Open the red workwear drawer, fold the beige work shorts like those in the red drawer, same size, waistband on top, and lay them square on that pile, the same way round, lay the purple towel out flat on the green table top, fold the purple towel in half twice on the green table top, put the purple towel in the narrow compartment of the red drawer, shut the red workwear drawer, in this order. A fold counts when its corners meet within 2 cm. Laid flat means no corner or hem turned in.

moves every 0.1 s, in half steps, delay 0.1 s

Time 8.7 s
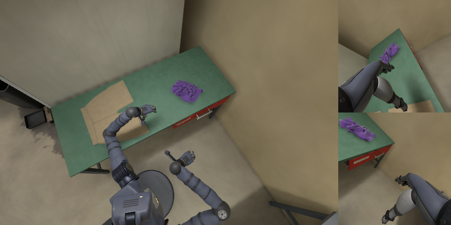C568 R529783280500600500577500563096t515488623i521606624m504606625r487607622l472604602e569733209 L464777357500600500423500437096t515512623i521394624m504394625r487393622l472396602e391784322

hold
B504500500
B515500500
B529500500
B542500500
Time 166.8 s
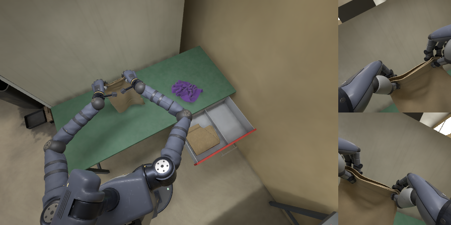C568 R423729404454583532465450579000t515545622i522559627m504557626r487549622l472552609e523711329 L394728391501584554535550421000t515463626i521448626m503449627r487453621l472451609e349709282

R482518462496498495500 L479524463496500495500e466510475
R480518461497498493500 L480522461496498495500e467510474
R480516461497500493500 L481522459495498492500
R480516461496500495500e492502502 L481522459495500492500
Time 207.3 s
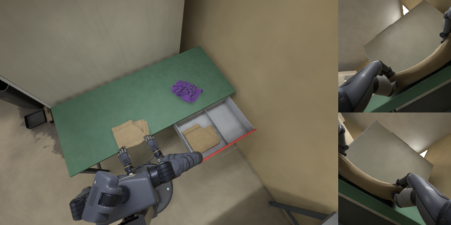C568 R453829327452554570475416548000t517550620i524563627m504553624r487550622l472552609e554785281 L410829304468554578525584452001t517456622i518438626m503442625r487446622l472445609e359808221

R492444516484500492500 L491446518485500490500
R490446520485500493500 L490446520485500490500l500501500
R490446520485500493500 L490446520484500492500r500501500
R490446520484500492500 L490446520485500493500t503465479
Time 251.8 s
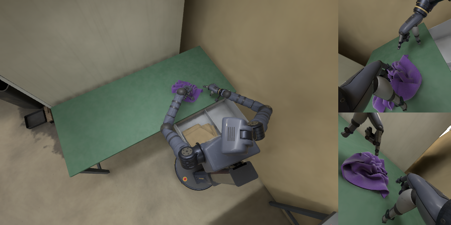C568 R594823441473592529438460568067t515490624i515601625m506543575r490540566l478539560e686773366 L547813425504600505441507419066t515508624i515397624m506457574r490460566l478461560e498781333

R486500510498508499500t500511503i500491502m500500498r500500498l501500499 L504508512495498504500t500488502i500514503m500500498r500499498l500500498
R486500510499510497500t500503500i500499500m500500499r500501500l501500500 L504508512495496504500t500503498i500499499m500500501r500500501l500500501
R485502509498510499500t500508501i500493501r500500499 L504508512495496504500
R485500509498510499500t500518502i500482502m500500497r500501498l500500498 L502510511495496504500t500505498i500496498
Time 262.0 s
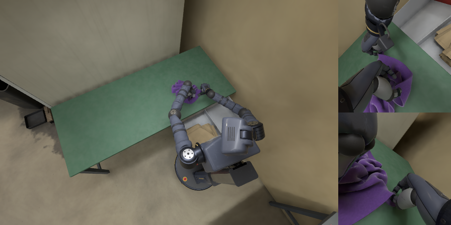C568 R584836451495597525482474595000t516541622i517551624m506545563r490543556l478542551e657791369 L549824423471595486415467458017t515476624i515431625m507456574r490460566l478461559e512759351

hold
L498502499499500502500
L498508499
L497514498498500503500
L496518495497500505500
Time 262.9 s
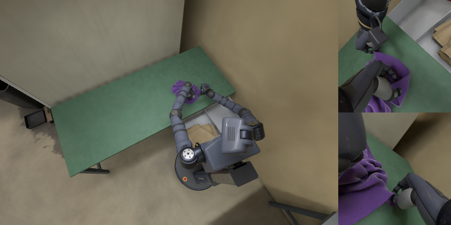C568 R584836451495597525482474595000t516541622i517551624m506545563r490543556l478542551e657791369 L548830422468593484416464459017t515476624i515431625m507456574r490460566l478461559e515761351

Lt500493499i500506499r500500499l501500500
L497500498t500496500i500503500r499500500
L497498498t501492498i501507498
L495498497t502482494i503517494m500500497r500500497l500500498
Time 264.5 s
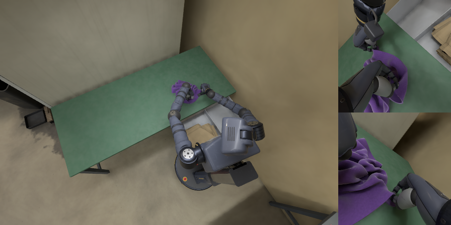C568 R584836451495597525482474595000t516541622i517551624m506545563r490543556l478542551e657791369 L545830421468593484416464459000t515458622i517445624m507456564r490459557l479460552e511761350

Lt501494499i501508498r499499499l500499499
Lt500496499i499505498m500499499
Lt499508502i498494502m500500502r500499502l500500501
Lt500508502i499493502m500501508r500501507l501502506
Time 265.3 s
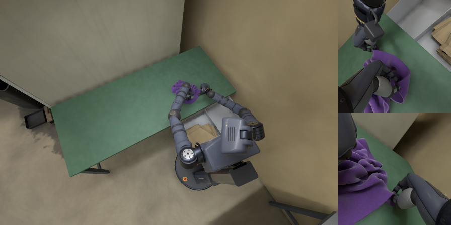C568 R584836451495597525482474595000t516541622i517551624m506545563r490543556l478542551e657791369 L545830421468593484416464459003t515466624i516440626m506456571r490459564l478461558e511761350

Lm500500502r500500502
Lm500500502
Lt500501501i499499500m500500502r500501501l501500501
R501496498 L499496497500498500500e490492501
R501492498 L498492496501494498500t500502500i500498500
R500484496502500501500 L495482497502490497500t500504500i500496500
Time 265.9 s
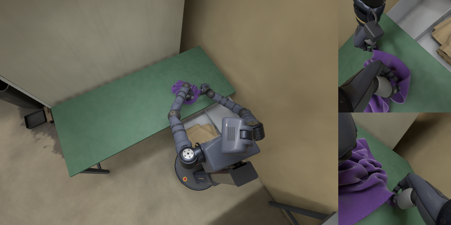C568 R584836451495597526482474595000t516541622i517551624m506545563r490543556l478542551e658792369 L545829421468593483417464458004t515467625i515439626m506456574r490460566l479461560e509760350

R500474496504498500500 L494474494503486495500t500501500i500499500
R501462491506496502500 L493468488506478494500t500505500i499495500
R502452489508496503500 L489464483508472491500t500501500i499499500
R501446487511494502500 L488462478508470491500t500505500i499495500
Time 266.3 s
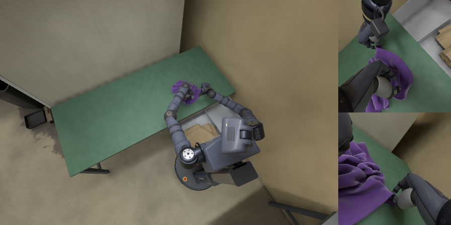C568 R584829450494596529481471594000t516541623i517551624m506545563r490543556l478542551e661790368 L544824419474595483422469446010t515471625i515436626m506456574r490460566l479461560e499759346

R498442484511494502500e525484502 L490464475508470491500t500501500i500499500
R498438484511494502500 L491466470508470491500t500504500i500495500
R497438486508494503500 L490470467508470491500t500501500i500499500
R497440486508494503500 L491472466508470491500t500504500i500496500
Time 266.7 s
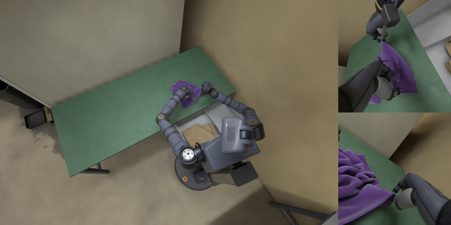C568 R584816447491593536477463590000t516541623i517551624m506545563r490543556l478542551e666787369 L542816414484598485434478428015t515474625i515433626m506456574r490460566l479461560e486759339

R495440485509494504500 L490476467508470491500t500501500i500499500
R494444484511494502500i508465476 L487480468510470492500t500503500i500496500
R494448484511494502500 L488482466510470495500t501501500i500499500
R494448484509494504500 L488482466510470495500t501503500i500497500
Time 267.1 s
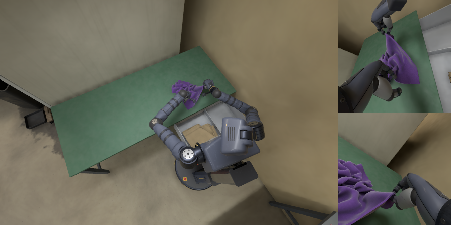C568 R583804444488590542474457586000t516541623i517551624m506545563r490543556l478542551e668785369 L540811407493599490451488414018t515476625i515430626m506456574r490460566l479461560e476760331

R494448484509494504500 L487484465512470496500t500501500i499499500
R491448485509494504500e509486508 L487484465512470496500t500503500i500497500e471502467
R488450485508494503500 L487486465512470496500t500501500i500499500
R486452484508494503500 L487488465511470498500t500503500i500498500
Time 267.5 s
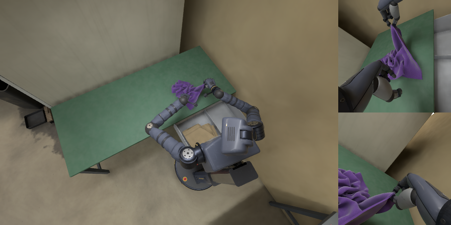C568 R581793441483587547471450582000t516540623i517551624m506545563r490543556l478542551e670783371 L538808400498600498472498404022t515479625i515427626m506456574r490460566l479461560e470761324

R486454484509494504500 L487490465511470498500t500501500
R490460486509494504500 L486492470511474498500t500502500i500498500
R492468487508496503500 L490496475509480497500
R494478491 L492498483506486499500
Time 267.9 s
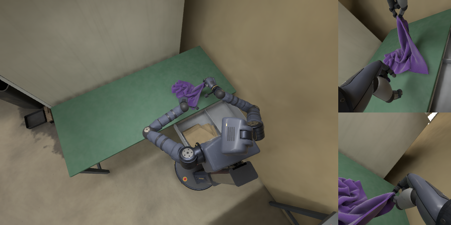C568 R578783438479583552469444577000t515541623i517550624m506545563r490543556l478542551e670782371 L535806393500600507492507401025t515480625i515425626m506456574r490460566l479461560e467764317

R494486494502498501500 L495500490503492499500
hold
R500498500 L499500497500498500500
hold
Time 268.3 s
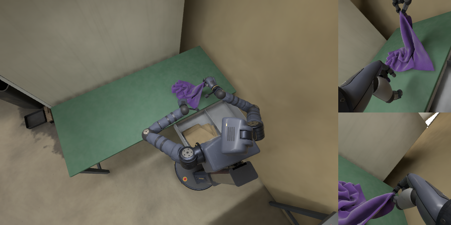C568 R577781437478582553469443576000t515541623i517550624m506545563r490543556l478542551e670782372 L534806391500600509497509400025t515481625i515425626m506456574r490460566l479461560e466765316

hold
hold
hold
R500494500 L500494500
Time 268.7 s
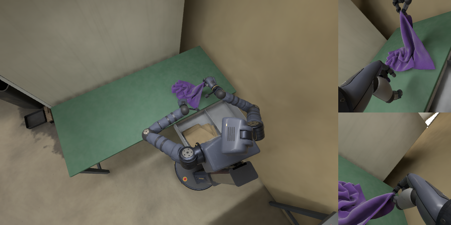C568 R577781437478582553469443576000t515541623i517550624m506545563r490543556l478542551e670782372 L534806391500600509498509400025t515481625i515425626m506456574r490460566l479461560e466765316

R500484500e502482501 L500484500e499480502
R500472500e503468499 L500472500e499468502
R501462498e503460499 L500462500e500460500
R499456497e502458501 L500456500e500458500
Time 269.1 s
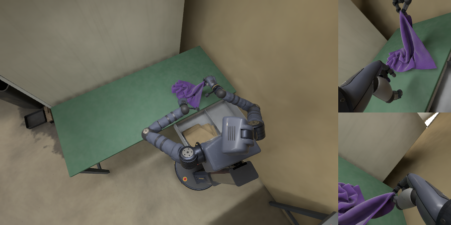C568 R577776437478582553469443576000t515541623i517550624m506545563r490543556l478542551e670776372 L534801391500600509498509400025t515481625i515425626m506456574r490460566l479461560e466759317

R498444499e500454504 L500446500e499452502
R500450500e499456502 L500450500e499454502
R500456500e500458500 L500456500e500458500
R500458500e501458498 L500458500e500458500
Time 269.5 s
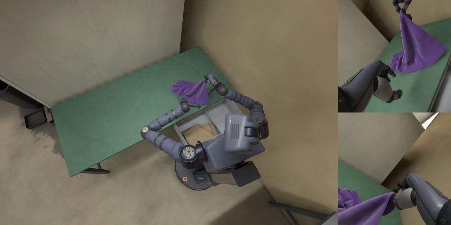C568 R577766437478582552469443576000t515541623i517550624m506545563r490543556l478542551e670766373 L534791391500600509498509400025t515481625i515425626m506456574r490460566l479461560e466750317

R500456500e501456498 L500456500e500456500
R500454500e500454500 L501454498e500454500
R500454500e502454501 L501454498e500456500
R501456498e502456501 L500456500e500456500
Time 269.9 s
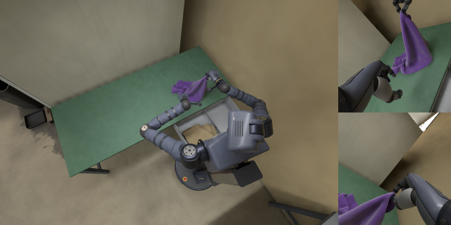C568 R577756437478582553469443576000t515541623i517550624m506545563r490543556l478542551e669757373 L534781391500600509498509400025t515481625i515425626m506456574r490460566l479461560e466740317

R501460498e501460498 L500460500e500460500
R500460500e501460498 L500462500e500460500
R498456499e500458500 L500458500e500458500
R498456499e500458500 L500456500e500456500
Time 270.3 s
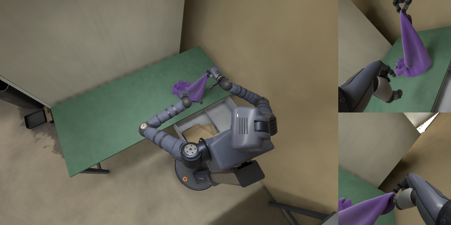C568 R577748437478582553469443576000t515541623i517550624m506545563r490543556l478542551e670748373 L534772391500600509498509400025t515481625i515425626m506456574r490460566l479461560e466731317

R500456500e500458500 L500456500e500456500
R500458500e501458498 L501458498e500458500
R501460498e501458498 L500460500e501458498
R501466498e502460497 L500466500e501460498
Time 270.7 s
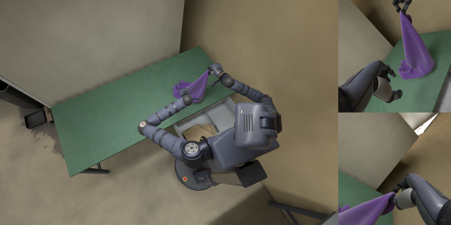C568 R577738437478582553469443576000t515541623i517550624m506545563r490543556l478542551e670739372 L534763391500600509498509400025t515481625i515425626m506456574r490460566l479461560e466722317

R500474500e503468495 L500476500e501470498
R500486500e502484497 L499488497
Re500496500
L500500500
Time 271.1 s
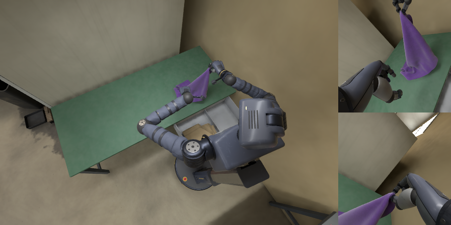C568 R577734437478582553469443576000t515541623i517550624m506545563r490543556l478542551e670734372 L534759391500600509498509400025t515481625i515425626m506456574r490460566l479461560e466718316

hold
hold
hold
hold
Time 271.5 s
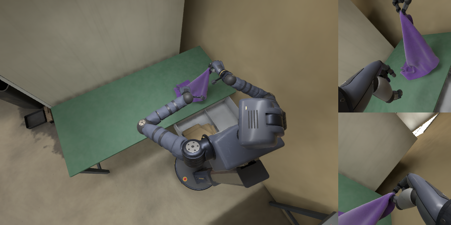C568 R577734437478582553469443576000t515541623i517550624m506545563r490543556l478542551e670734372 L534759391500600509498509400025t515481625i515425626m506456574r490460566l479461560e466718316

hold
hold
hold
hold
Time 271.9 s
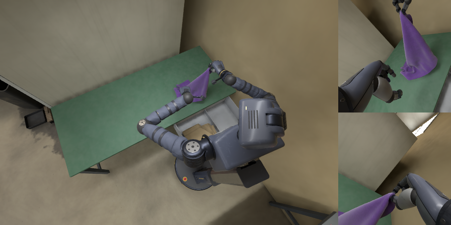C568 R577734437478582553469443576000t515541623i517550624m506545563r490543556l478542551e670734372 L534759391500600509498509400025t515481625i515425626m506456574r490460566l479461560e466718316

hold
hold
hold
hold
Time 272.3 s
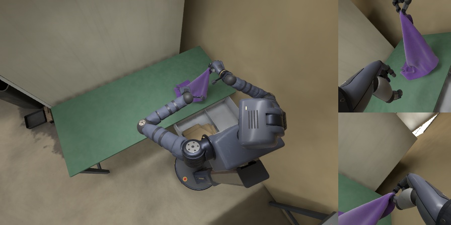C568 R577734437478582553469443576000t515541623i517550624m506545563r490543556l478542551e670734372 L534759391500600509498509400025t515481625i515425626m506456574r490460566l479461560e466718316

hold
hold
hold
hold
hold
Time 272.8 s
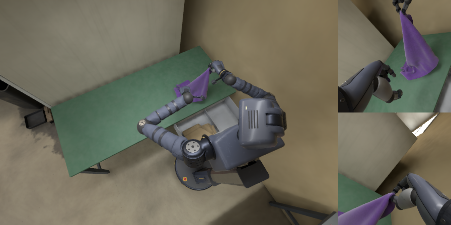C568 R577734437478582553469443576000t515541623i517550624m506545563r490543556l478542551e670734372 L534759391500600509498509400025t515481625i515425626m506456574r490460566l479461560e466718316

hold
hold
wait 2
R498494499502500501500 L500498496
R497486498503500502500 L500498493503500499500
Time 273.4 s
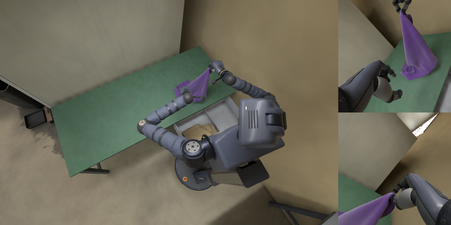C568 R577734437478582553469443576000t515541623i517550624m506545563r490543556l478542551e670734372 L534759391500600509498509400025t515481625i515425626m506456574r490460566l479461560e466718316

R493470496508502503500 L500498486507500500500
R490458493509502504500 L501498479512500500500
R484442492512502503500 L503496473516498501500
R482430491516504505500 L503494469519498500500
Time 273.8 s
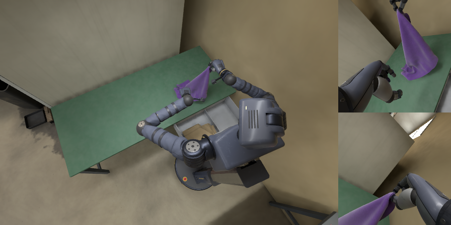C568 R576727437477579557471438573000t515541623i517550624m506545563r490543556l478542551e667734374 L534758388500599515498515401025t515481625i515425626m506456574r490460566l479461560e465720312

R479424491517504506500e469492523 L503494466520498499500
R481424492517504506500e468488524 L503496469520498499500
R481426492516504505500e466488523 L504496472519498500500
R482426491515504507500e461490523 L503494473519498500500
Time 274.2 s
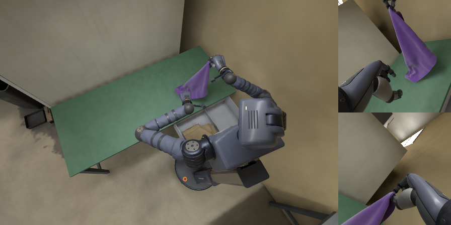C568 R571711435476570567476429566000t516541623i517550624m506545563r490543556l478542551e659732379 L535757382500596529500529404025t515481625i515425626m506456574r490460566l479461560e463724305

R482426491516504508500e463488521 L503494473520500499500
R481426492517506506500e460486522 L504494476520500499500
R479426491518506505500e456482524 L502492478521498501500
R479426491517506504500e453480524 L502494478519498500500
